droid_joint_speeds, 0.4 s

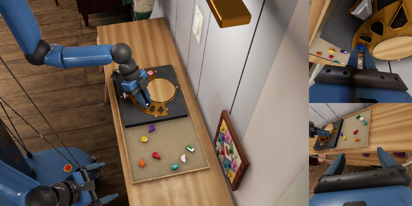R joints 17 -5 108 51 -81 132, 497 -161 989, 49 66 -58, 64 -72 -28, 94. L joints 6 -1 105 14 -79 -29, 523 205 933, 44 -20 -88, 41 91 0, 18. Torso joints 787. Base. Camera 752 -556 1981, -15 58 -80, 97 25 0

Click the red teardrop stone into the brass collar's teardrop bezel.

[0.00, 0.00, 0.00, 0.00, 0.00, 0.00, 0.00, -0.01, 0.01, 0.04, -0.01, -0.05, 0.02, 0.70, 0.000, 0.000, 0.000, 0.000]
